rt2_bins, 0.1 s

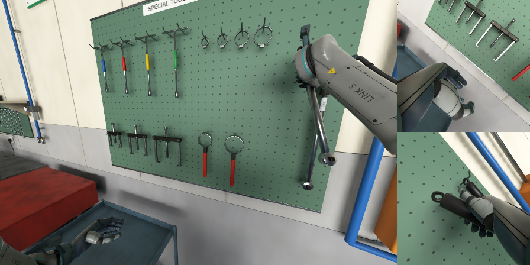R 674 -366 1652, 99 7 -10, 8 -100 5, 0, tips 66 96 78, 21 45 88, 5 36 81, -11 34 76, -28 42 73. L 569 305 1082, 36 -90 -25, -93 -37 1, 42, tips 15 -19 122, 21 -76 123, 4 -76 123, -13 -76 119, -28 -78 107. Camera 144 -2 1553, 98 -1 -21, -1 -100 0

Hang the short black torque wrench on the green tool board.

0 128 128 128 128 128 128 255 128 128 128 128 128 128 128 128 128 128 128 128 128 128 128 128 128 128 128 128 128 140 128 128 128 128 128 128 128 128 128 128 128 128 128 128 128
